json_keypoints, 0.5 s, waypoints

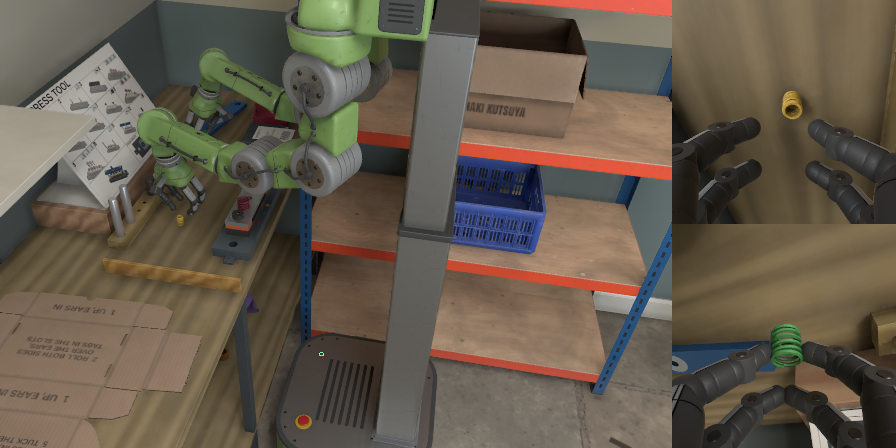R 566 -351 93, 34 -21 -92, 33 94 -9, 19, tips 18 -15 146, 18 20 146, -18 6 146, -18 -6 146. L 493 -39 56, -5 -19 -98, 98 -19 -1, 34, tips 18 25 146, 18 -26 146, -18 -25 147, -18 25 147. Base. Camera -97 1131 985, 13 -78 -62, -98 -19 3
{"right": {"points": [524.5, -325.6, 202.8, 559.2, -369.0, 94.7, 572.0, -332.8, 91.2], "thumb": [18.4, -15.0, 146.2], "index": [18.4, 19.5, 146.3], "middle": [-18.4, 5.6, 145.6], "ring": [-18.4, -5.7, 145.5]}, "left": {"points": [499.3, -16.6, 173.4, 520.2, -44.3, 55.3, 466.7, -34.0, 56.0], "thumb": [18.4, 24.9, 146.3], "index": [18.4, -25.5, 146.5], "middle": [-18.4, -25.2, 146.8], "ring": [-18.4, 25.5, 146.9]}, "base": [0.0, 0.0, 0.000]}

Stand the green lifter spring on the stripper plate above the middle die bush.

{"right": {"points": [432.3, -201.2, 221.1, 473.8, -209.3, 108.2, 467.5, -186.7, 106.7], "thumb": [18.3, -6.2, 142.6], "index": [18.4, 5.8, 141.5], "middle": [-18.4, -5.4, 140.2], "ring": [-18.4, 5.2, 140.2]}, "left": {"points": [504.7, -14.5, 169.8, 526.4, -43.2, 52.1, 472.7, -32.3, 52.3], "thumb": [18.4, 25.1, 147.1], "index": [18.4, -25.4, 146.5], "middle": [-18.4, -25.6, 146.8], "ring": [-18.4, 25.6, 146.8]}}
